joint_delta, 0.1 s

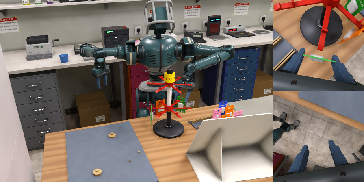R joints 142 79 -128 106 -78 100 161, 379 -422 248, -1 1 -100, 70 -72 -1, 46. L joints 99 42 -106 120 -111 54 -136, 461 72 146, 40 -34 -85, -67 -74 -1, 62. Torso joints 491. Base. Camera 1918 -321 907, -90 7 -42, 9 100 -3

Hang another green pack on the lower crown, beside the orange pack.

R500500500501500500501500 L499471507466515501492498
